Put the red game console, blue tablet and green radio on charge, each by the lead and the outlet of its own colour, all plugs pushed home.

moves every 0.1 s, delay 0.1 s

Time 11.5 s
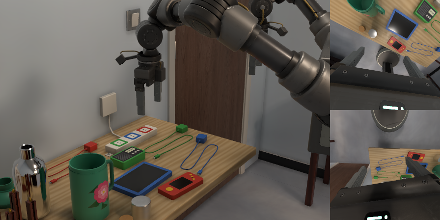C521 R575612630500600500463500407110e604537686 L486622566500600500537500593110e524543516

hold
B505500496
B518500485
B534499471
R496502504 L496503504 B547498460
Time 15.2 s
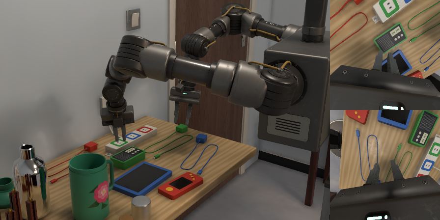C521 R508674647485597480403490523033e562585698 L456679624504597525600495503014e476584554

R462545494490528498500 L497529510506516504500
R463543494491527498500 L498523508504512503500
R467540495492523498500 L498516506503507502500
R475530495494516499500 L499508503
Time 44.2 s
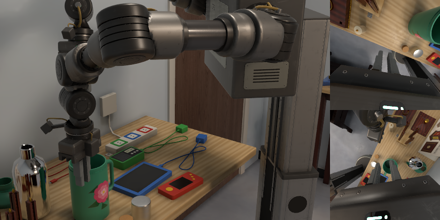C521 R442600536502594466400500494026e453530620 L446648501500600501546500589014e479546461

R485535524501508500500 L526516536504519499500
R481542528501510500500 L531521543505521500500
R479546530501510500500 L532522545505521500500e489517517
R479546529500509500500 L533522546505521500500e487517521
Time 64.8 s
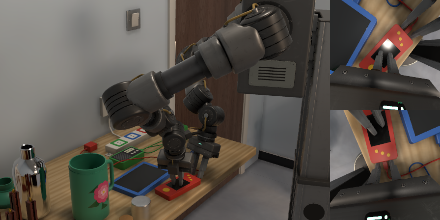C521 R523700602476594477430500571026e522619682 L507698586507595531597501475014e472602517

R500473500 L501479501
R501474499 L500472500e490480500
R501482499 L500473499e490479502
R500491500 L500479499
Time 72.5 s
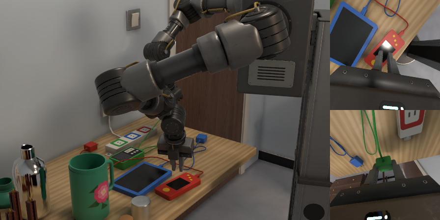C521 R502678692514598515423501563037e522570716 L507685587508595532597500475014e468593518

R478483470483499512500
R476486469484499512500
R476488469484499512500
R475490469484500512500
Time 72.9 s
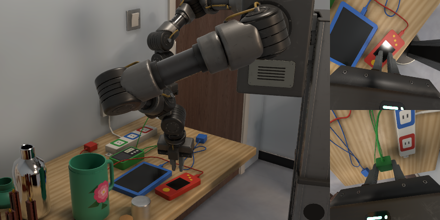C521 R493672680498600493422503562037e529568721 L507685587508595531597500475014e468593518

R475492470484500513500
R475495471484500513500e514509508
R475497472484500513500e512511506
R474499474483500513500e510513504
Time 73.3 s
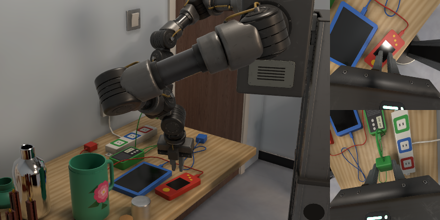C521 R484670670483595475421502561037e533570724 L507685587508595531597500475014e468593518

R473502476483499513500e509518502
R472504479484499513500e508522500
R472506482484500513500
R472507486484500513500
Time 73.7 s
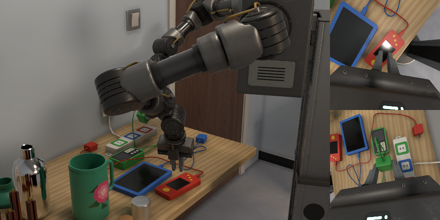C521 R472670660466581453420502560037e537578724 L507685587508595531597500475014e468593518

R471510490484500513500
R469513494485500513500
R468516498487500512500
R469520504490500509500
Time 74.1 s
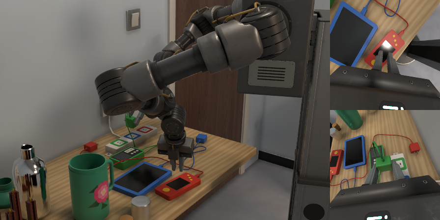C521 R461674657456566439420501559037e537587722 L507685587508595531597500475014e468593518

R470523507494501505500
R477524507497501502500
R485520505
R494515503
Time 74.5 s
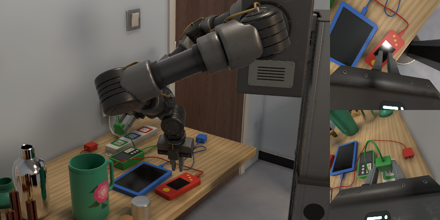C521 R451682659451557434420501560037e533597713 L507685587508595531597500475014e468593518

R498509501
hold
R501502500
hold
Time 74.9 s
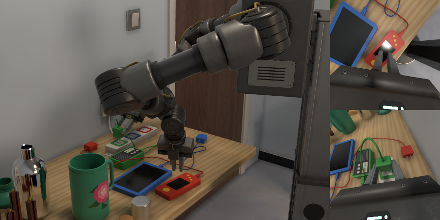C521 R450686660451558434420500560037e531601710 L507685587508595531597500475014e468593518

hold
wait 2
R501500500500500501500
R501501500
R501502500
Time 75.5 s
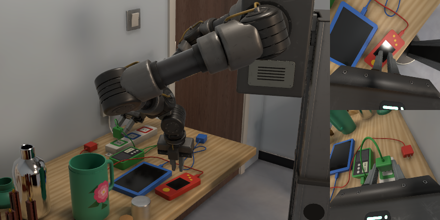C521 R450686660451557434420500560037e532601710 L507685587508595531597500475014e468593518

R501503500
R501503500
R501504500
R500503500
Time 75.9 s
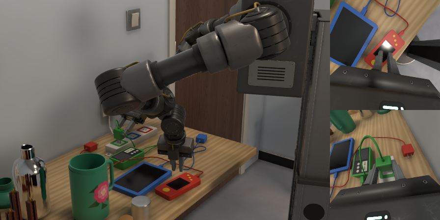C521 R450687660451557434420500560037e532602710 L507685587508595531597500475014e468593518

R500503499
R500503499
R501504499
R501505500
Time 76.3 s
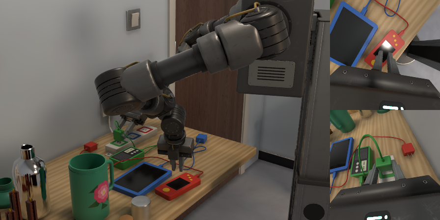C521 R450689660451557434420500560037e532603709 L507685587508595531597500475014e468593518

R501506500
R501508500500500500500
R501510500 L500500500
R501511500
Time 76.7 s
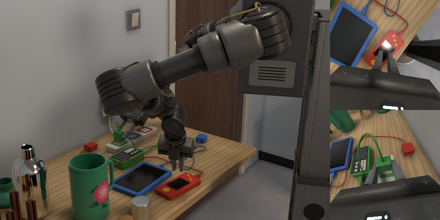C521 R450690660450556434420499560037e532605708 L507685586507595532597501475014e468593518

R501510500
R501512500
R501513500
R501514500
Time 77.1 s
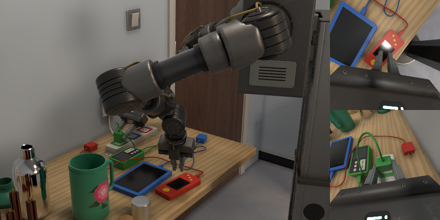C521 R450691660449555434420499560037e532606707 L508685586507595532597501475014e468593518

R500515500
hold
hold
hold
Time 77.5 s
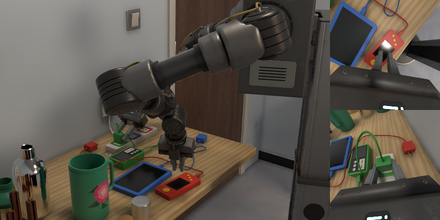C521 R450692660450555433420499560037e531606706 L508685586507595532597501475014e468593518

hold
R501508500
R501505500501500499519
hold
R501505499501500499500
hold
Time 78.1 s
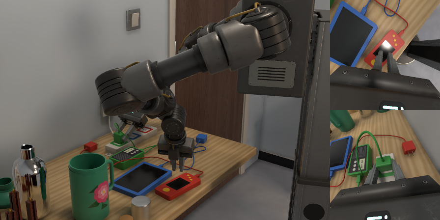C521 R451693660450556434420500560045e531606706 L507685586508595532597500475014e468593518

hold
hold
R501499501
R502496503
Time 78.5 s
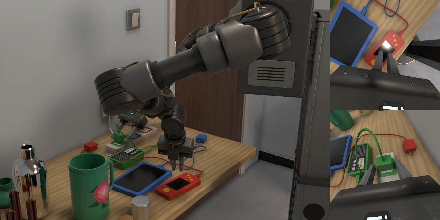C521 R450693660451556434420500560056e531606706 L507685586508595532597500475014e468593518

R503492505
R506486509
R509481511
R510477513
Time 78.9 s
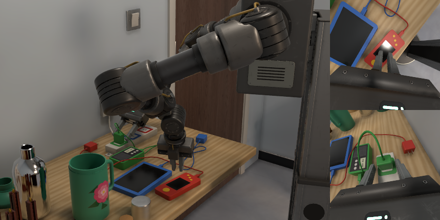C521 R452689662450557434420500560056e534602711 L507685587508595531597500475014e468593518

R510478512
R507482511
R505488507
R502494503
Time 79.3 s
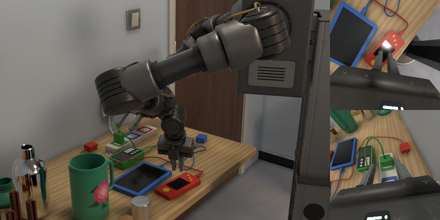C521 R455682667450557434420499560056e537597717 L507685587508595531597500475014e468593518

R501497501
hold
hold
hold
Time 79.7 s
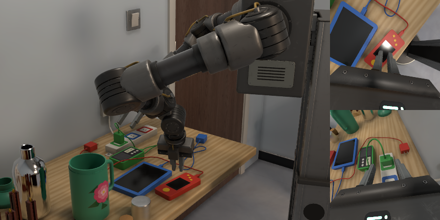C521 R456680667451557434420500560056e538596718 L507685587508595531597500475014e468593518

R505497501504500498504
R513494502510500496500
R526489504518499493500
R539486506524499490500
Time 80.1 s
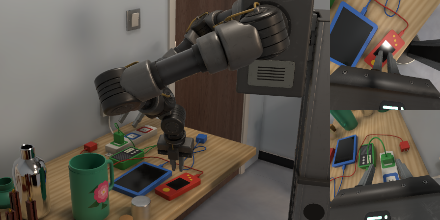C521 R461678668454567442420496559060e539589722 L507685587508595531597500475014e468593518

R548485508527498488500e502456516
R555487509530497486500e497459510
R560491510530497484500e490467502
R563494511531497483500e481475494
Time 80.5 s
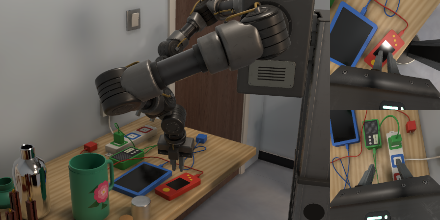C521 R478673671466588467417489555060e540577727 L507685587508595531597500475014e468593518

R563499511530496483500e469484483
R562504511530496483500e456490473
R562508511530496482500
R559512511529496481500
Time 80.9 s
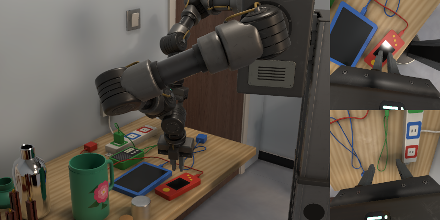C521 R503673675488599504412488547060e531569722 L507685587508595531597500475014e468593518

R555517511529497480500
R551522510528497480500e447533427
R545528509525497482500e459539428
R538531507520498486500e476543439
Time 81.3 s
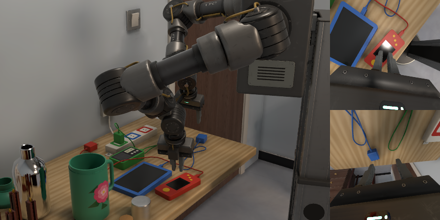C521 R526682680514589543408496538060e506580693 L507685587508595531597500475014e468593518

R527528504513499491500e492538462
R517522502506500495500e500526479
R509513501e502514492
hold
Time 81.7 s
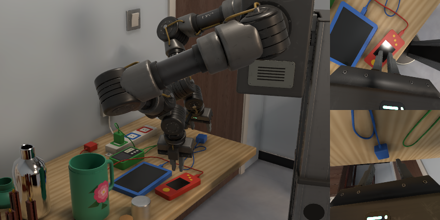C521 R534691681522582553407500537060e505592683 L507685587508595531597500475014e468593518

hold
hold
hold
hold
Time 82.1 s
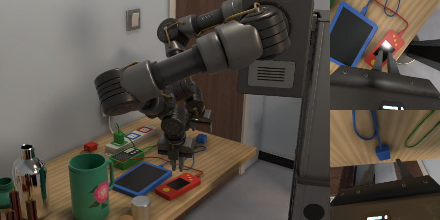C521 R534691681522582553407500537060e505592683 L507685586508595532597500475014e468593518

R500504500
R500509500501500500489
R500515500
R500518500
R500518500500501500500
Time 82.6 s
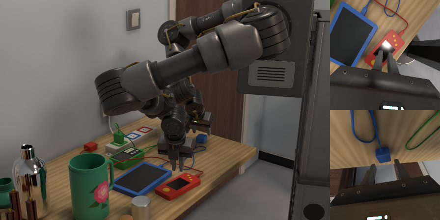C521 R534694681522582554407500538049e505594682 L507685587508595531597500475014e468593518

R500514499
R500509499
R500505499
R500502500
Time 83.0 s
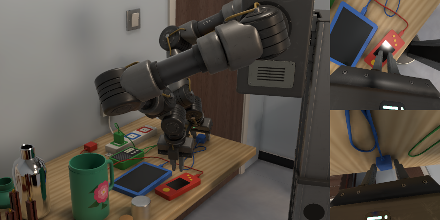C521 R534701681522581554408500538049e507599681 L507685587508595531597500475014e468593518

hold
hold
R500500500500500500460
R500500500500500500460
R500500500500500500460
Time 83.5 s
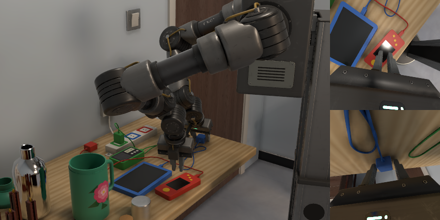C521 R534701681522582553408500538047e507599681 L507685587508595531597500475014e468593518

R500500500500500500490
R500500500500500500490
R500500500500500500490
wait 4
R500495500
R500488500499500500500
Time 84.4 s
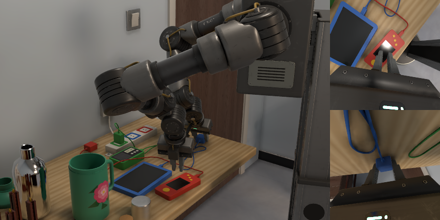C521 R534701681522582553408500538037e507599681 L507685587508595531597500475014e468593518

R496479499497500502500
R491472499495500504500
R484469499491501507500
R478469498487502510500
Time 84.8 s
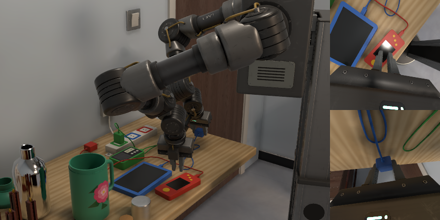C521 R532692680519585549408498538037e506592685 L507685586508595532597500475014e468593518

R472470497484502512500
R470473497483502512500e526463551
R468476497483502512500e539475556
R466479497482502512500e549485555
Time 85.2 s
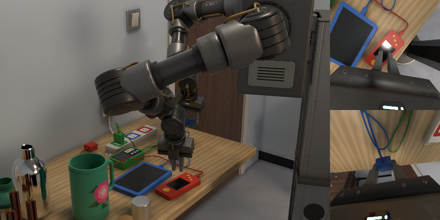C521 R519680679504596527410492542037e515574707 L507685587508595532597500475014e468593518

R464481497482502512500e550489548
R464483497482502512500
R462486497482502511500
R461488497482502511500
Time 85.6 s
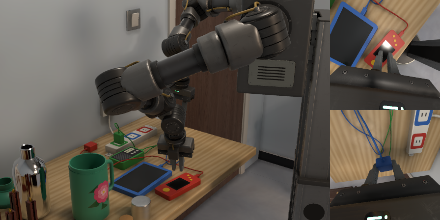C521 R507673678491599506412489547037e529571720 L507685587508595531597500475014e468593518

R461491496481502511500
R462494496481503511500
R463497497481503511500
R464499497480502511500
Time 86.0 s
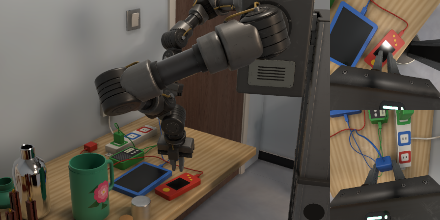C521 R490670676475595480416489553037e544571729 L507685587508595531597500475014e468593518

R465501498480502510500
R466503498480502510500
R469506497481501509500
R471509497480501509500
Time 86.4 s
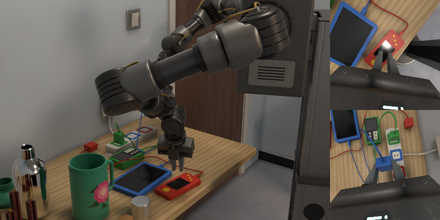C521 R476670676462582457418493557037e548577730 L507685587508595531597500475014e468593518

R473511497480501509500
R476514499481501509500
R479519500484501507500
R482525500487501505500
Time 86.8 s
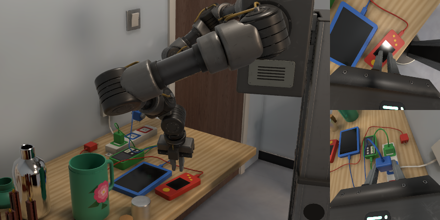C521 R466675675454564439419498559037e547588726 L507685587508595531597500475014e468593518

R487527500492501503500
R492525500
R496518500
R499511499
